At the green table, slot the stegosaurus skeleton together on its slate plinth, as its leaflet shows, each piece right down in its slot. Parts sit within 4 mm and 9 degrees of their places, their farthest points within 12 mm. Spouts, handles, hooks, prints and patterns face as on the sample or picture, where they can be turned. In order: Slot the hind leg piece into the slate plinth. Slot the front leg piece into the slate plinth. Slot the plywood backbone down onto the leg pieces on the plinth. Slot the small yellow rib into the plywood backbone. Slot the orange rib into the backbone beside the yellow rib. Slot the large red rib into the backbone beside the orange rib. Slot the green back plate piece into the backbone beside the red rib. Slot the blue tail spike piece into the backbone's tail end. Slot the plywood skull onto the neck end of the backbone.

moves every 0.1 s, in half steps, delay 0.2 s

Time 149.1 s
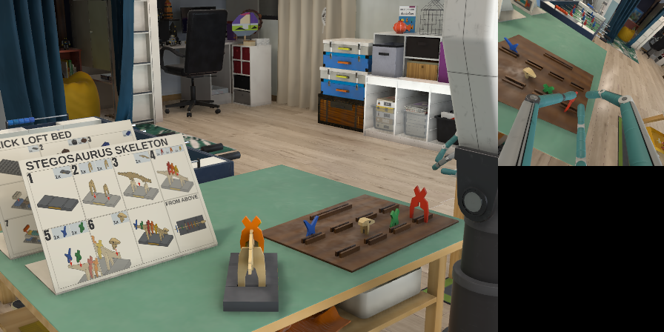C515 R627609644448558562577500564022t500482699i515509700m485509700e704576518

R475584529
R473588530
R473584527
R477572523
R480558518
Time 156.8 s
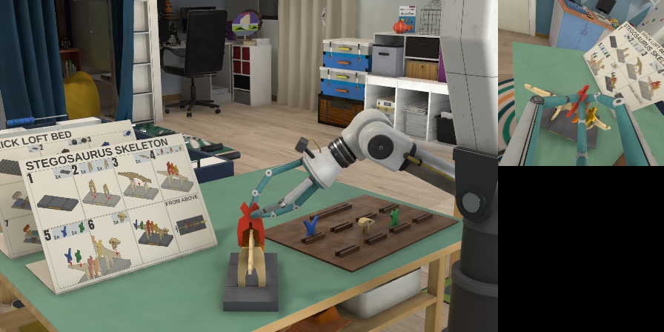C515 R506608557420560507507498600000t500492697i504504698m497505698e644600535

R500524500
R500520500499500502500
R497518500
R497514500
hold
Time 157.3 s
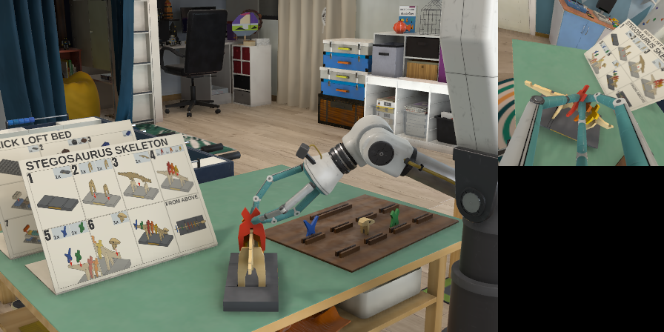C515 R507612557420560507507498600000t500492697i504504698m497505698e646600534

hold
hold
R497510500
R497516500
R497522500
R497524500
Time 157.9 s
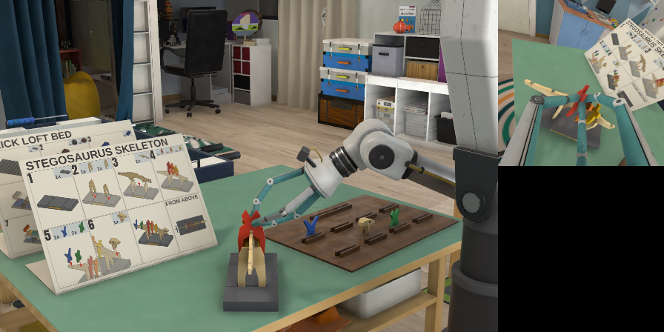C515 R507613557420559506507498600000t500492697i504504698m497505698e646600534

R497524500
R497522500
R499518502
hold
hold
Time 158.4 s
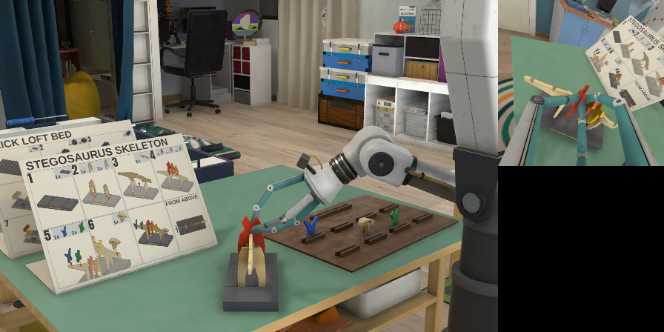C515 R507617557420559506507498600000t500492697i504504698m497505698e647600533

hold
hold
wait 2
R498504503t500517493i478486489m521486489
Rt500501500i500500501m500500501
R498504506t500499500i501500500m499500500
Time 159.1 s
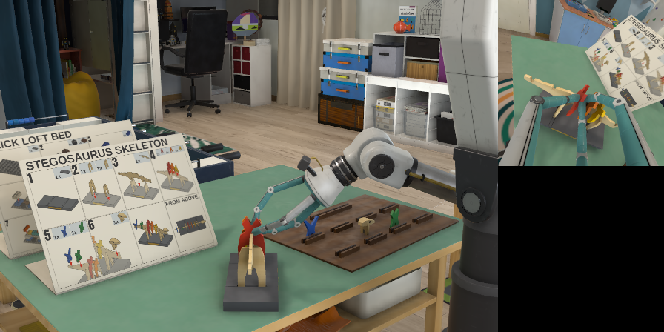C515 R507617557419559506507498600000t500492697i504504698m497505698e648600533

R499502504t500499500i501501500m499501500
R505486503t500499499i501500499m499500499e520496510
R513468502t500499499i501501499m498501499e523496512
R530452509500498500500t500494500i507504500m492503500e535494527
R547448524501494498500t500491502i508503501m491503501e549490548
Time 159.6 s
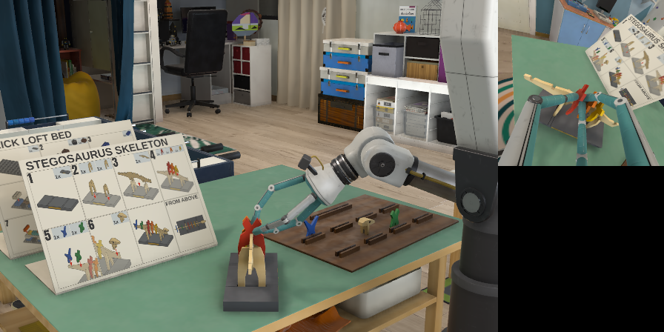C515 R508615558420559507507498600007t500488697i507506698m494506698e648600534

R567458548500488497500t500494502i507502501e575478581
R582472571500482497500t500499501m496501501
R591490590499476494500t500502500
R593498596499474494500
R594504599499472494500
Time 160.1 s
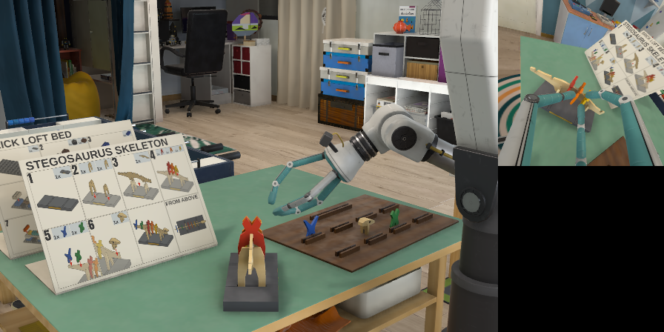C515 R520607566420560501500498600023t500481699i515509699m485509699e657598544

R594508599499472494500
R594510599501472496500
R593510601501474496500
R590514601501474496500
R590514601499474494500
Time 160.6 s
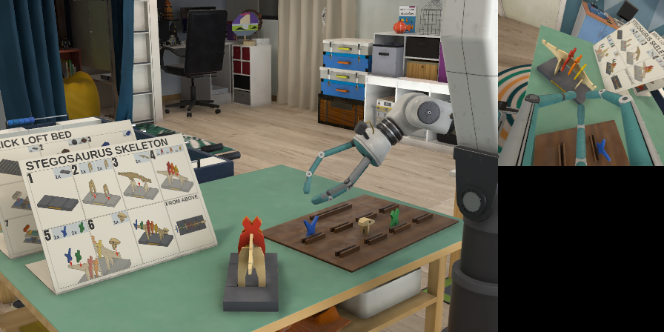C515 R543608587424563484478498598023t500482699i515509699m484509699e683576575

R590516601499474494500
R590516601499474494500
R591518600501472496500
R588516600501472496500
R587518599501472496500
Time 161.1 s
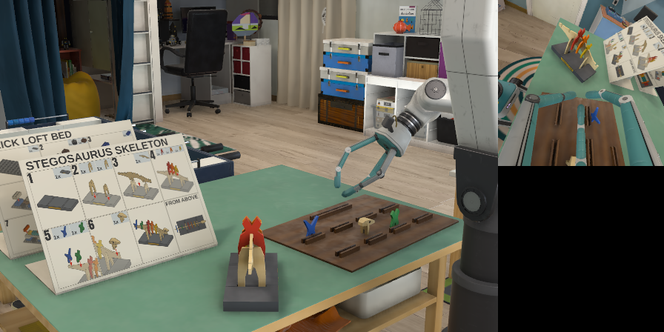C515 R561611606430566472462498593023t500482699i515509699m484509699e692560586

R588518597501472496500
R588522597502472494500
R589522598502472494500
R588526597502472494500
R586530596502474494500
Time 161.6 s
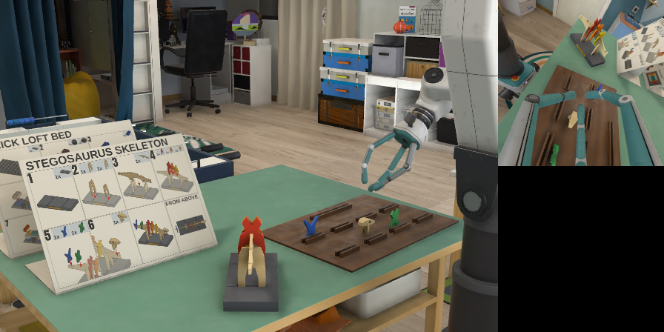C515 R581615626438568460445499583023t500482699i515509699m484509699e692553592

R582536591503474495500
R574542582503476495500
R554552558503480495500
R532560535502486497500
R509560511502492497500
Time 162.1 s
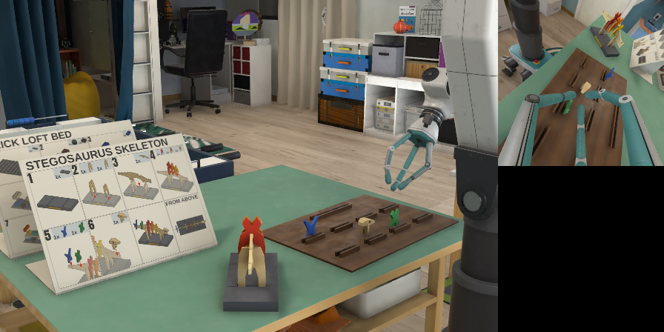C515 R600622645448570450430499571023t500482699i515509699m484509699e680553600

R497554498
R492536494
hold
R496508499
hold
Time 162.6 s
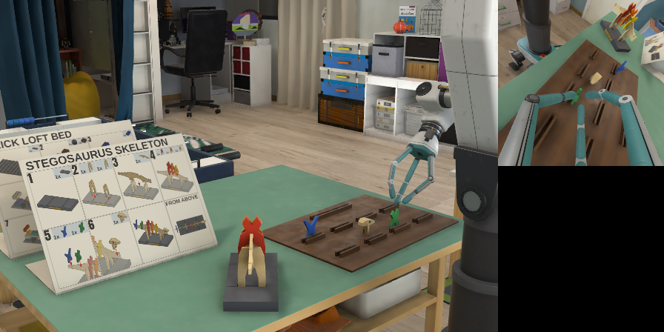C515 R602632647452571448426499568023t500482699i515509699m484509699e671556602

hold
hold
hold
hold
R498500496
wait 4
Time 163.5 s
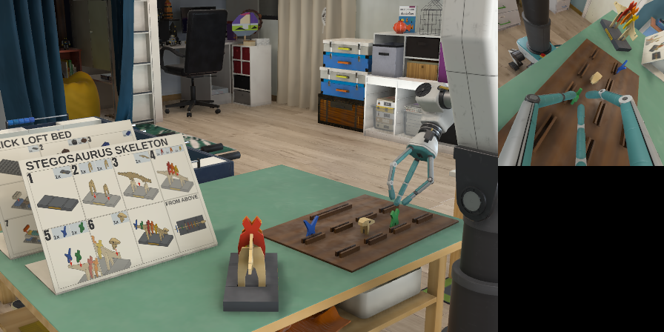C515 R602632646452571449427499568023t500482699i515509699m484509699e672556602

R493520495
R491540489498500499500
R486554482
R484554484
R488538489500500500500
hold
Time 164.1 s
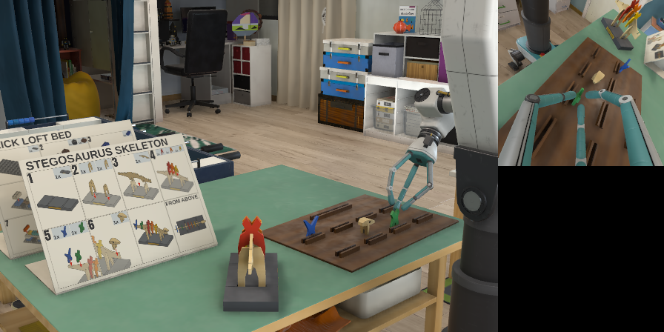C515 R601637645452571448427500568023t500482699i515509699m484509699e670558601

hold
hold
hold
Rt500504500i496498500m504498500
hold
Rt500504500i496498500m504498500
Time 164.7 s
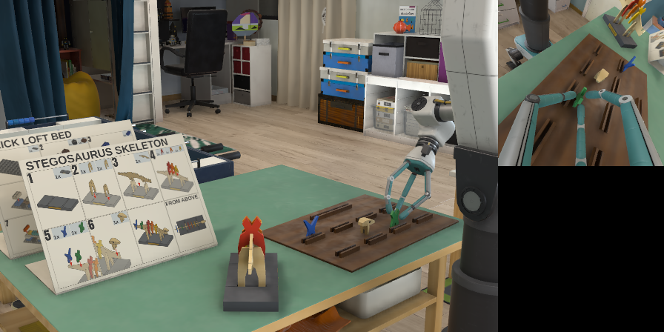C515 R600641644452571448427500568023t500482699i515509699m484509699e668560601

Rt500504500i496498500m504498500
Rt500504500i496498500m504498500
Rt500504500i496498500m504497500
Rt500499500i496497500m504497500
Rt500499500i501500500m504497500
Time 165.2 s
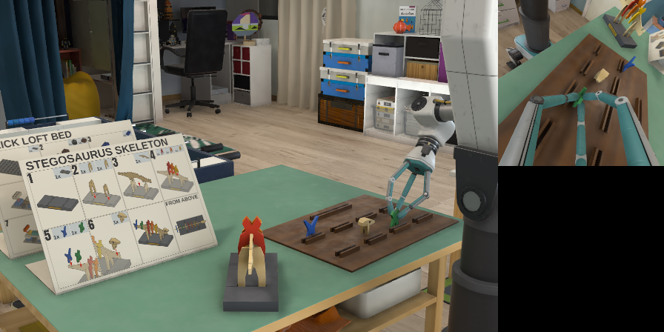C515 R600641644452571448427500568009t500489699i509506699m491506700e668560601

Ri501500500m505497500
Ri499499499m502499499
Rt500515494i481489492m517490491
Rt500529487i465480481m532480480
Rt500537481i457475471m543474470
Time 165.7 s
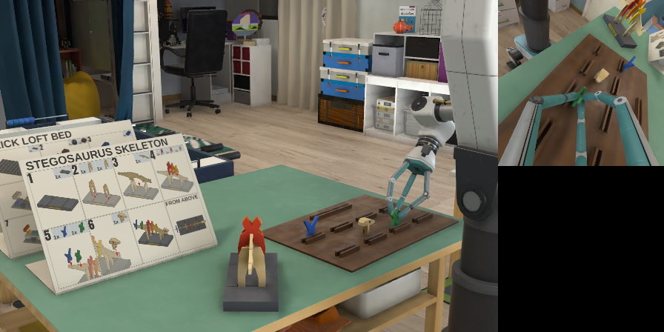C515 R600641644452571448427500568005t500487700i507504699m495504700e668560601

Rt500535483
hold
hold
R497482498
R495460497
R485438487500504500500
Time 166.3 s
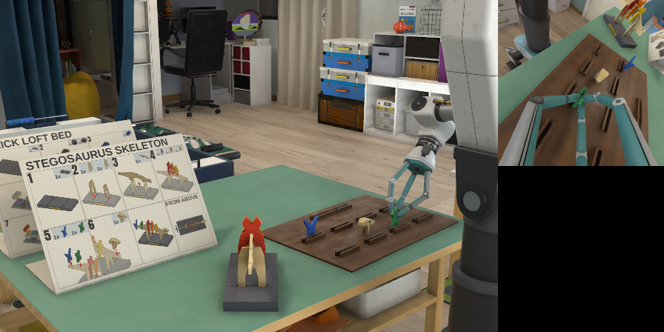C515 R600641644452571448427500568000t500491697i503504698m497504698e668560601

R470428469500508500500
R449428444500514500500e577480479
R429436420500518500500
R415446405500522500500
R408454398499524502500
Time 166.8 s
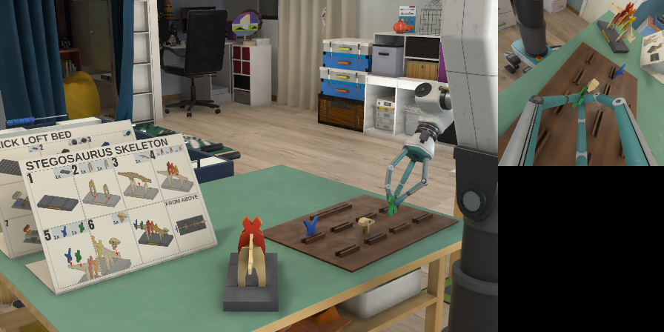C515 R596630640450571450429500571000t500491697i503504698m497504698e677557599

R405458395499524502500
R405462395499524502500
R404464394497526500500
R404468394497526500500
R404470394499526502500
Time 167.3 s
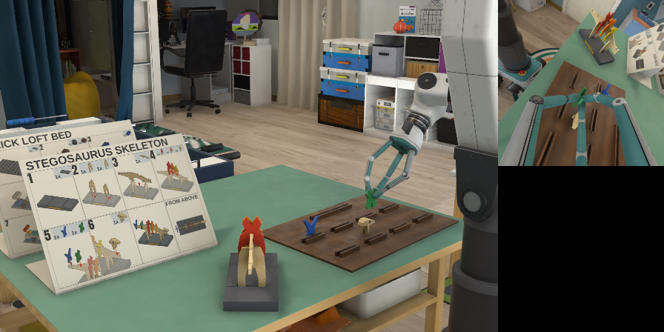C515 R576618618442571461443499582000t500491697i503504698m497504698e690557591

R404470394499526502500
R403470391500526500500
R403472391500524500500
R400472392500524500500
R402474393499526502500
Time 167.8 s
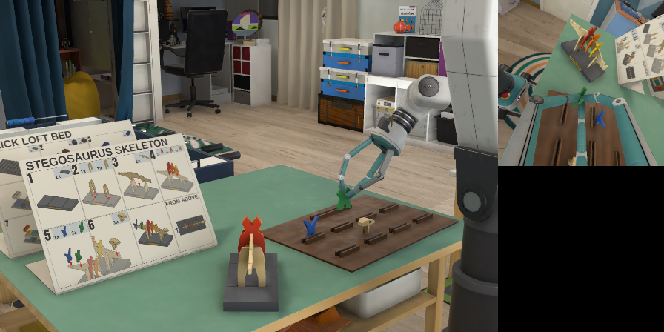C515 R556611596436571472460500592000t500491697i503504698m497504698e685565586

R402474393499526502500
R402474393499526502500
R401476395502526501500
R401478395500528500500
R401480395500528500500
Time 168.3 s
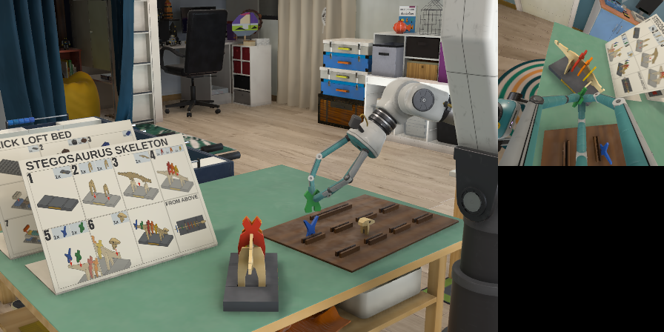C515 R535605574432571484477500597000t500491697i503504698m497504698e666584575

R401482395500526500500
R402490396502526501500
R409498400502524501500
R424516416500520500500e436524417
R444534440500514500500
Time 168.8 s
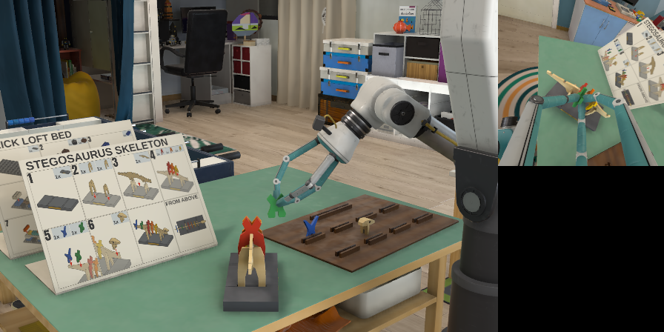C515 R517601555430571496494500600000t500491697i503504698m497504698e645595559

R466550468500508500500
R485556487
R495542497
hold
R497510500
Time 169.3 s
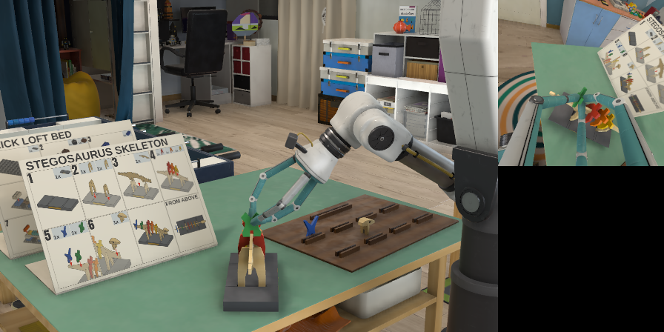C515 R506607543430571503504500600000t500491697i503504698m497504698e635598546

hold
hold
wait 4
R496504502
hold
hold
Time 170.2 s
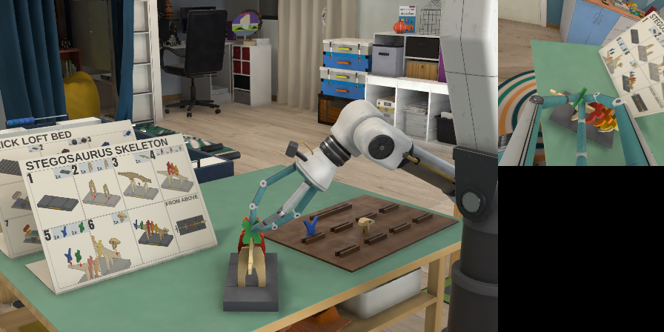C515 R506610543430571503504500600000t500491697i503504698m497504698e637599545

R494512501502504501500
R493518500503506502500
R494522498505506503500
R494522498
R496522499
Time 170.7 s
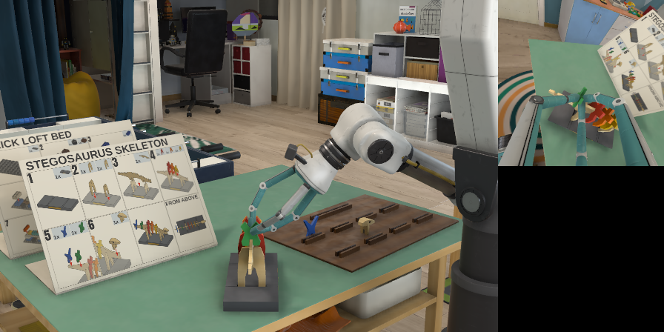C515 R506612543429570505506499600000t500491697i503504698m497504698e637599544

R497520500
R497514500
hold
hold
hold
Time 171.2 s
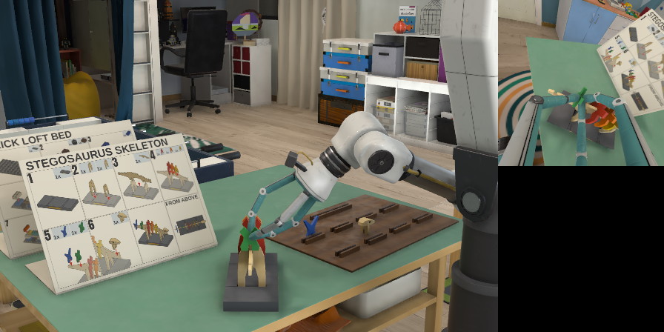C515 R505614543428569507507497600000t500491697i504504698m497504698e639599542

hold
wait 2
R497510498504500498500
R497510493508502499500e512500501
R497512488513502499500e512502494
R497512488514502498500m541474471
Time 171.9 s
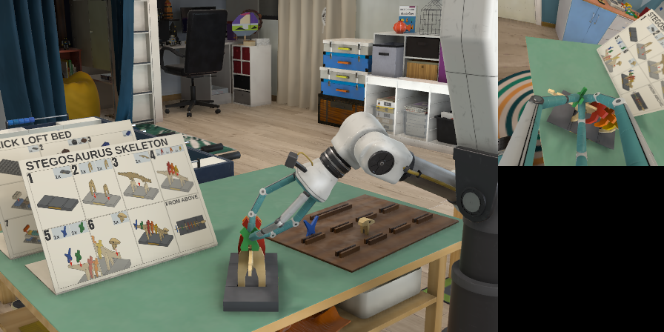C515 R505614543428569507507496600000t500491697i504504698m497504698e639599542

R497512488514502498500
R497512488513502499500
R497510490
R496510495506500499500
hold
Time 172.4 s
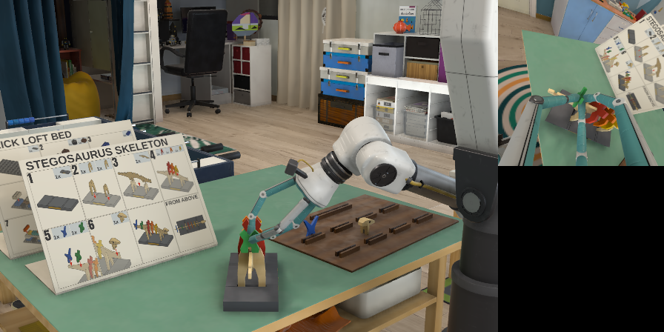C515 R505615541428568515508487599000t500491697i504504698m497504698e638600540

hold
R497508500
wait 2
R496506502t500517493i478486488m522486488
R497504505t500501500i500500501m500500501
Rt500499500i501500500m499500500
R495502504t500499500i501500500m499500500
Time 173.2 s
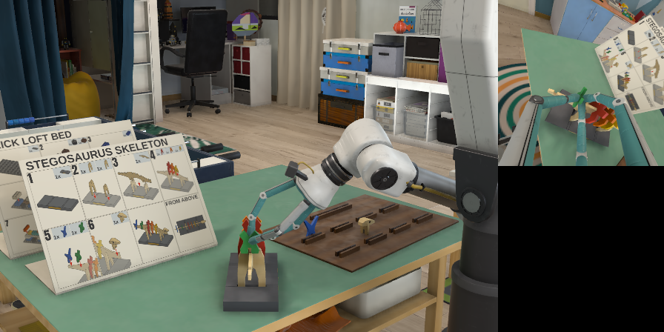C515 R505615540428568516508485599000t500491697i504504698m497504698e638600539

R493490503500502493500t500499499i501500499m499500499
R492472501499504484500t500498499i501501499m498501499
R492450501499504477500t500494501i507503500m492503500
R490438500498504472500t500493502i508503501m491503501e406488497
R493430500498504469500e392480496
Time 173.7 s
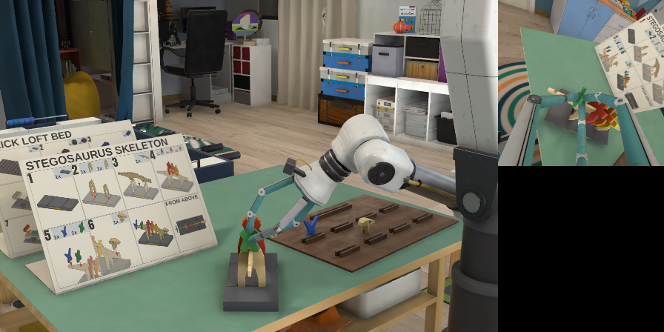C515 R505613541431570517509485599007t500487697i506506698m494506699e635600539

R492430501497502466500t500499501e385474496
R490442500500492466500t500502500e396470504
R490456500503478468500t500502500
R487474501504466473500i501500500
R489488502505460479500
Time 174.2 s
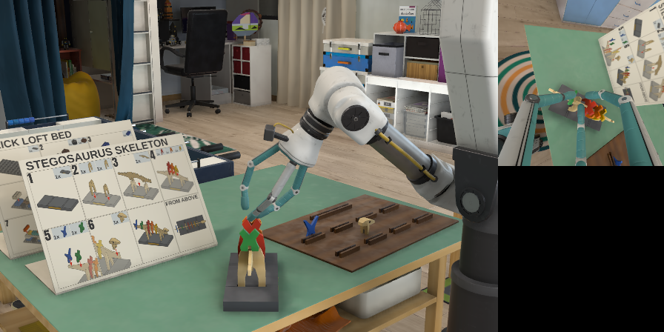C515 R505600541448584516507485599022t500482699i514509699m485509700e612595538

R489498502506456482500
R489502502506456482500
R486500502506454482500e476478554
R486502502507454483500e476468579
R486502502507454483500e479458601
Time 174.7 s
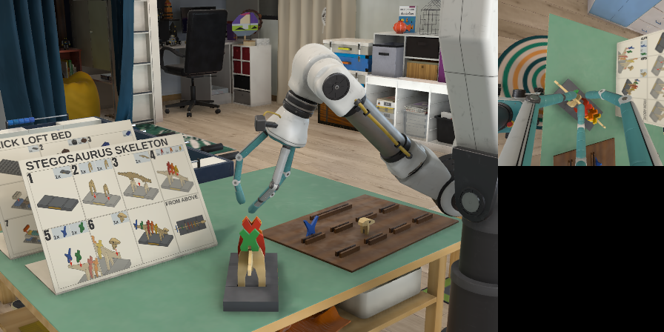C515 R504597541460591506474482595022t500483699i515509699m485509700e599589546

R488502503504456483500e480448611
R487502501504456483500e480438611
R487502501504456483500e478432607
R487502501506454482500e477424601
R487502501504454483500e476418596
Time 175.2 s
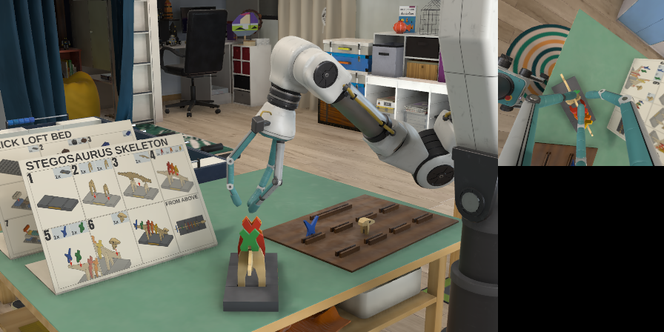C515 R502597540469595500445482582022t500483699i515509699m485509700e594581563

R487502501504454483500e473410589
R487502501504456483500e473406582
R486502500504456483500e469400571
R486502500506456482500e469396561
R486502500506454482500e467392553
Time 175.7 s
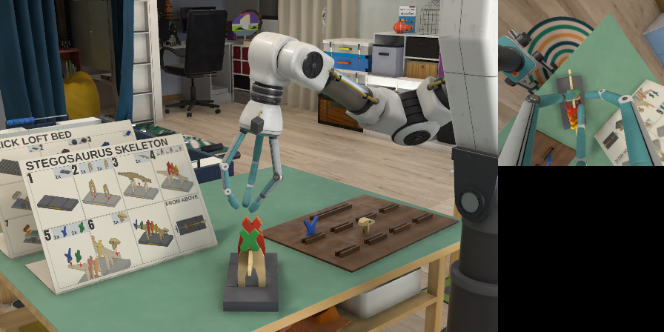C515 R501597540481598497420487558022t500483699i515509699m485509700e587563582

R486502500504454483500e466394540
R486502500504456483500e468416521
R486504500504456483500e470442503
R487508498504460483500
R490514497505464486500
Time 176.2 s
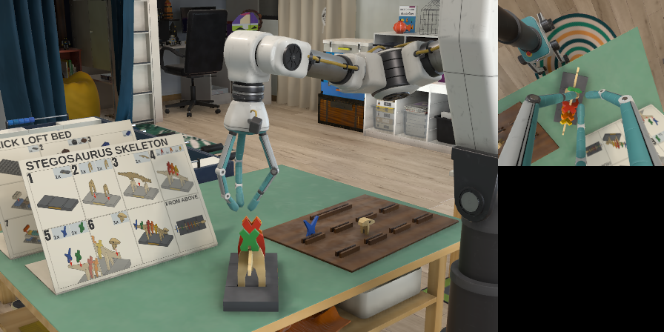C515 R500597540495600497404496529022t500483699i515509699m485509700e578541590

R491532499503474490500
R493548500502482494500
R494560501
R494558501
R497542500
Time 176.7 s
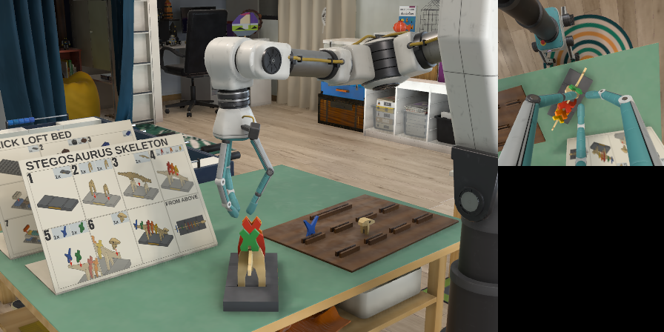C515 R499601540505600500400505506022t500483699i515509699m485509700e572537586

hold
hold
hold
hold
hold
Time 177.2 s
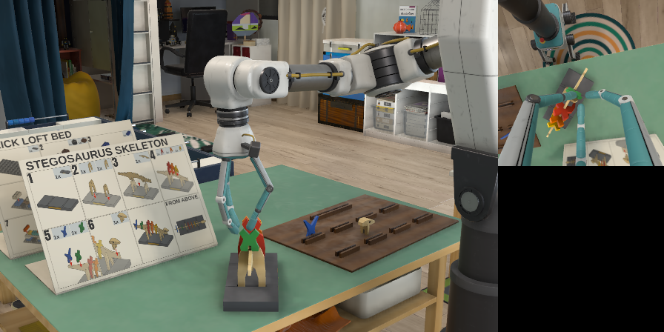C515 R499608540505600500400505504022t500483699i515509699m485509700e573540585

hold
R496510502
R495514504
R495518504
R496518502
R497518498
R498516496
R498512496
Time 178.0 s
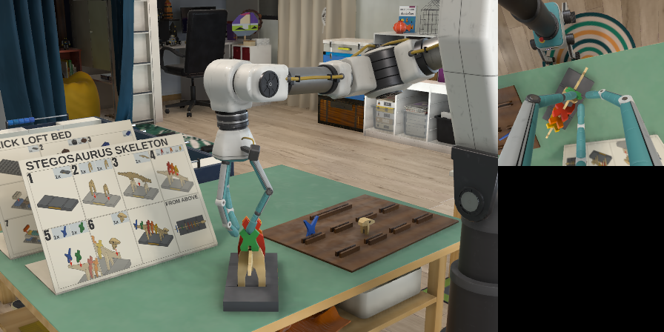C515 R499610540505600500400505504021t500483699i515509699m485509700e573541585

Rt500499501
Rt500498501
R497508500
Rt500497501
hold
Rt500497502
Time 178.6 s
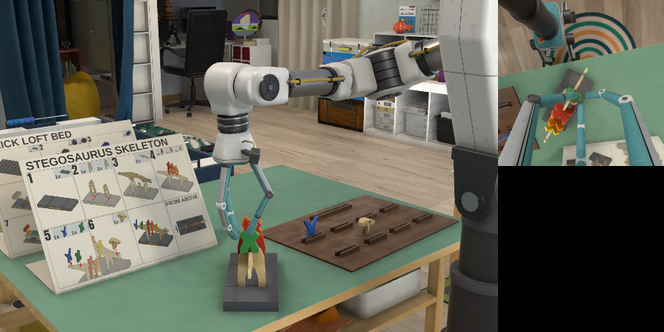C515 R499611540505600500400505504021t500484699i515509699m485509700e573541584

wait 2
Rt500497501
Rt500496501
hold
R498510503
R498512506
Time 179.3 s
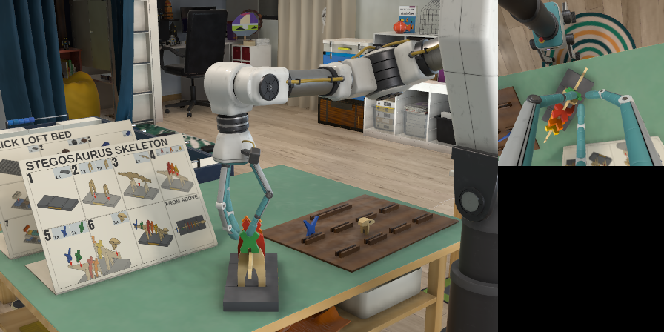C515 R499611539505600500400505504021t500483700i515509699m485509700e573541584

R499514509
hold
hold
hold
hold
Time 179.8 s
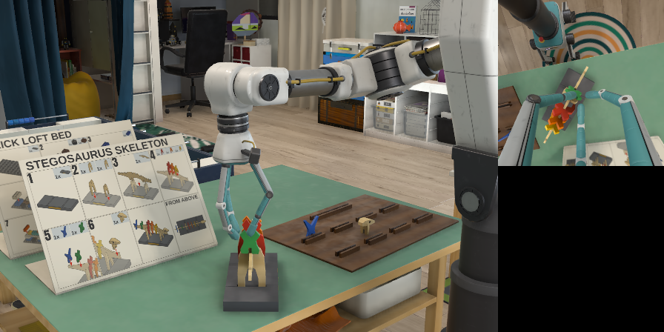C515 R499611540505600500400505504022t500483700i515509699m485509700e574542585

hold
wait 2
R497512498
R499512494
R499514492
R499514492
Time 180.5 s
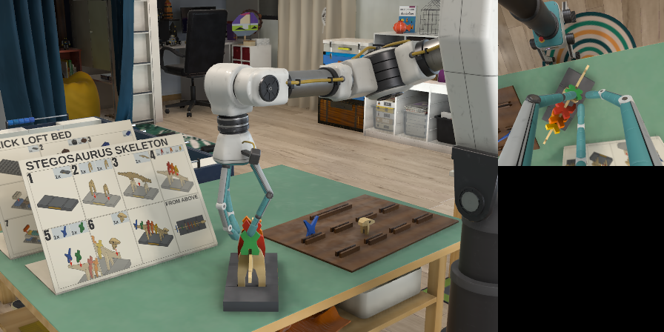C515 R499611540505600500400505504022t500482700i515509699m485509700e574542585

R499514494
hold
hold
R497512500
hold
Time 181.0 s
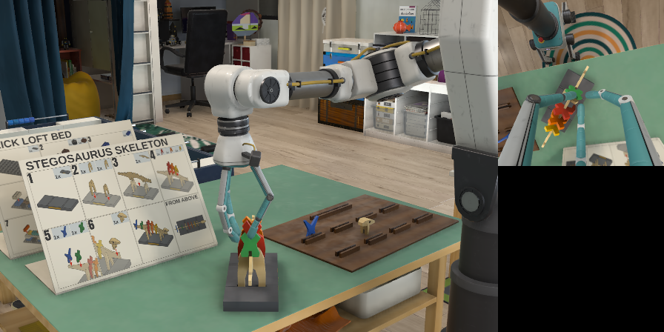C515 R499612539505600500400505504022t500483699i515509699m485509700e573542584

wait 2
R498514499
R498516496
R498518496
R498518496
hold
R498516499t500495502
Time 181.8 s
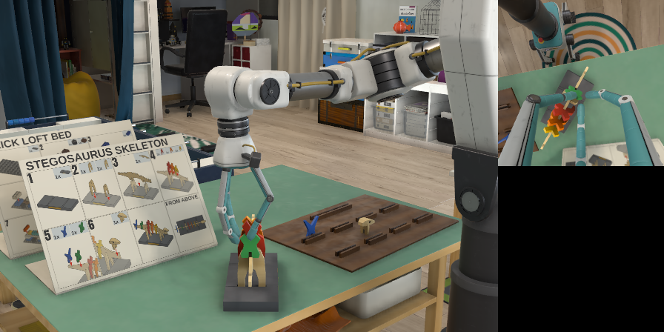C515 R499613538505600500400505504021t500483699i515509699m485509700e573542584

hold
hold
hold
hold
Rt500494502
hold
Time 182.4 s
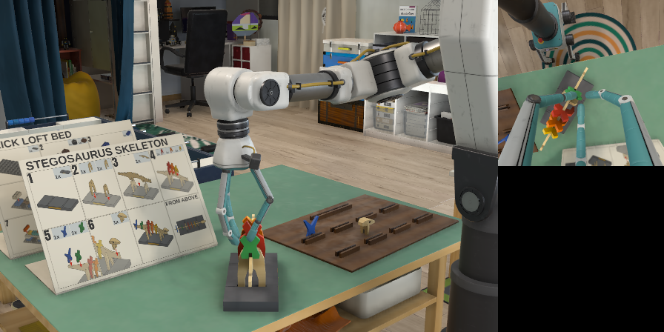C515 R499613538505600500400505504021t500484699i515509699m485509700e573543583

hold
R499518502
R499522502
R499524502t500494502
R499524502
R499522502
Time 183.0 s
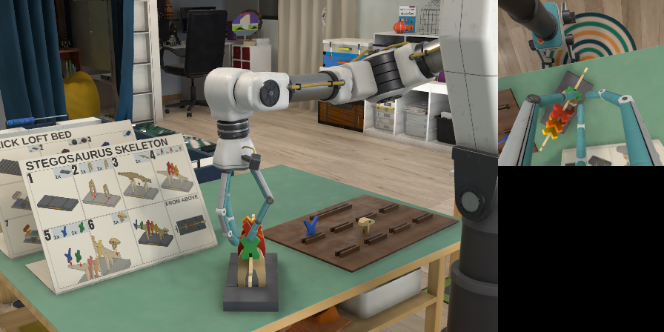C515 R499613538505600500400505504021t500483699i515509699m485509700e573543583

hold
hold
Rt500494503
hold
Rt500495502
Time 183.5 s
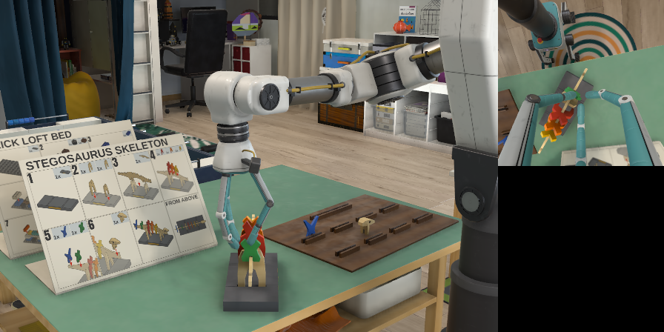C515 R499615537505600500400505504022t500482699i515509699m485509700e573544583

hold
hold
hold
R500514503
hold
